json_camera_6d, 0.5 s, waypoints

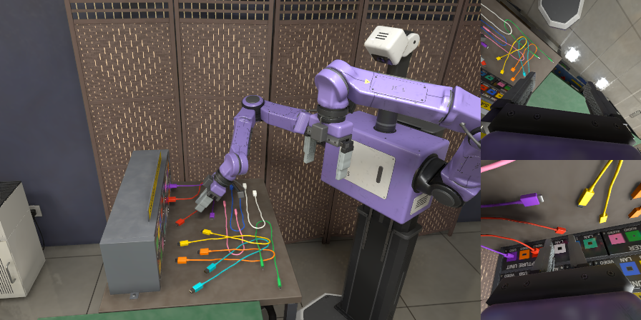R -145 162 1293, -63 71 32, 7 46 -89, 30. L 208 13 882, -1 89 46, 59 38 -71, 94. Camera 821, 1 -89 -46
{"right": {"position": [-0.145, 0.162, 1.293], "rotation": [0.776, 0.535, 0.334, 0.067, 0.456, -0.887], "gripper": 0.030}, "left": {"position": [0.208, 0.013, 0.882], "rotation": [0.806, -0.260, 0.533, 0.592, 0.376, -0.713], "gripper": 0.094}}

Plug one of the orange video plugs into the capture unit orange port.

{"right": {"position": [-0.107, 0.262, 1.164], "rotation": [0.791, 0.531, 0.305, 0.034, 0.459, -0.888], "gripper": 0.030}, "left": {"position": [0.208, 0.013, 0.881], "rotation": [0.805, -0.261, 0.533, 0.593, 0.376, -0.712], "gripper": 0.094}}
